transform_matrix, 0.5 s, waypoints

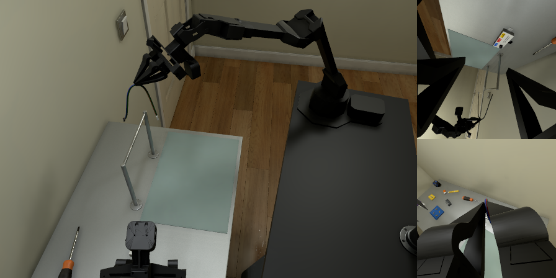R 571 -44 374, 59 63 -50, 73 -68 0, 4. L 411 311 214, 20 -61 -77, 96 28 3, 63. Camera 226 517 893, 19 -63 -76, -96 -28 0
right matrix: 0.341 0.735 0.587 0.571 0.373 -0.678 0.633 -0.044 0.863 0.003 -0.505 0.374; gripper: 0.004
left matrix: -0.198 0.960 0.199 0.411 0.741 0.279 -0.611 0.311 -0.642 0.026 -0.766 0.214; gripper: 0.063

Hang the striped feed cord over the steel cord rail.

right matrix: 0.342 0.726 0.597 0.596 0.365 -0.688 0.627 -0.048 0.866 0.004 -0.500 0.371; gripper: 0.000
